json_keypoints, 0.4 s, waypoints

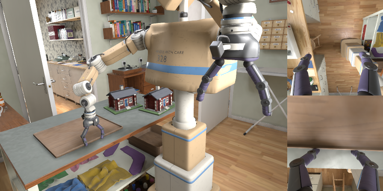R 353 -363 15, -1 0 -100, -100 0 1, 86, tips 0 -51 146, 0 51 146. L 408 392 418, 0 0 -100, 0 -100 0, 126, tips 0 75 146, 0 -74 147. Base. Camera 840 558 575, -67 -68 -30, -70 71 -5
{"right": {"points": [353.9, -363.7, 134.5, 405.9, -363.4, 14.1, 300.2, -362.9, 14.9], "thumb": [0.0, -50.8, 145.7], "index": [0.0, 51.5, 146.1]}, "left": {"points": [408.7, 391.8, 537.6, 408.3, 318.7, 417.6, 408.3, 464.8, 417.6], "thumb": [0.0, 74.5, 146.0], "index": [0.0, -74.1, 146.5]}, "base": [0.0, 0.0, 0.000]}

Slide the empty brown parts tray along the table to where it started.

{"right": {"points": [352.5, -421.0, 132.0, 404.6, -421.2, 12.0, 300.2, -420.8, 12.1], "thumb": [0.0, -51.9, 146.7], "index": [0.0, 49.5, 147.0]}, "left": {"points": [408.7, 391.7, 537.6, 408.3, 318.9, 417.5, 408.3, 465.0, 417.7]}, "base": [0.2, 0.0, 0.000]}
